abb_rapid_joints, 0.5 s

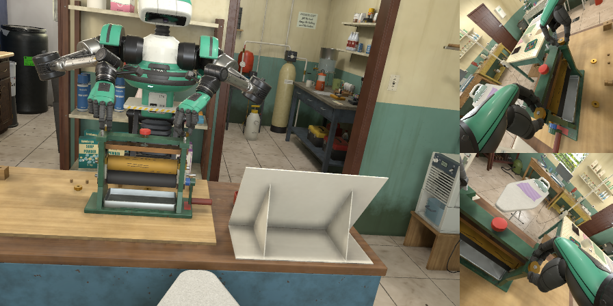R joints 70 41 -65 101 48 -81 51, 546 -127 277, 0 -2 -100, 100 6 0, 18, tips 16 28 124, 24 61 125, 5 62 125, -10 41 57, -22 41 51. L joints 65 42 -56 93 73 -69 -2, 545 123 278, 1 0 -100, -71 70 0, 17, tips 13 -30 123, 24 -63 125, 7 -62 124, -10 -41 57, -22 -41 52. Torso joints 426. Base. Camera 1789 88 630, -94 14 -31, 11 99 12
T_ROB_R: MoveAbsJ [69.7,41.0,-64.7,101.4,47.6,-81.0,50.6], vmax, fine, tool0;
T_ROB_R: g_MoveTo 18.0;
T_ROB_R: Set_thumb [15.7,28.3,124.1];
T_ROB_R: Set_index [24.3,60.6,124.8];
T_ROB_R: Set_middle [5.5,61.9,124.7];
T_ROB_R: Set_ring [-9.7,41.1,56.7];
T_ROB_R: Set_little [-21.8,41.3,51.5];
T_ROB_L: MoveAbsJ [65.3,42.4,-56.4,93.1,73.1,-69.3,-2.3], vmax, fine, tool0;
T_ROB_L: g_MoveTo 17.2;
T_ROB_L: Set_thumb [13.1,-30.3,123.4];
T_ROB_L: Set_index [24.5,-63.0,124.6];
T_ROB_L: Set_middle [6.7,-61.9,124.1];
T_ROB_L: Set_ring [-9.8,-41.1,57.5];
T_ROB_L: Set_little [-21.5,-40.5,52.4];
Set_torso [426.4];
Set_base [0.0,0.0,0.0];

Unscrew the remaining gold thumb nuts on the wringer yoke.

T_ROB_R: MoveAbsJ [68.9,40.6,-58.8,82.7,88.8,-71.6,-29.8], vmax, fine, tool0;
T_ROB_R: g_MoveTo 3.1;
T_ROB_R: Set_thumb [16.7,55.2,114.6];
T_ROB_R: Set_index [22.0,49.3,120.8];
T_ROB_R: Set_middle [5.2,48.9,118.7];
T_ROB_R: Set_ring [-10.2,42.9,55.7];
T_ROB_R: Set_little [-21.4,41.2,51.4];
T_ROB_L: MoveAbsJ [67.8,33.7,-62.8,99.4,37.9,-94.6,68.6], vmax, fine, tool0;
T_ROB_L: g_MoveTo 2.5;
T_ROB_L: Set_thumb [20.0,-62.4,109.4];
T_ROB_L: Set_index [20.8,-45.7,118.1];
T_ROB_L: Set_middle [5.5,-47.5,117.6];
T_ROB_L: Set_ring [-10.3,-42.7,55.8];
T_ROB_L: Set_little [-21.2,-40.9,51.7];
Set_torso [427.4];
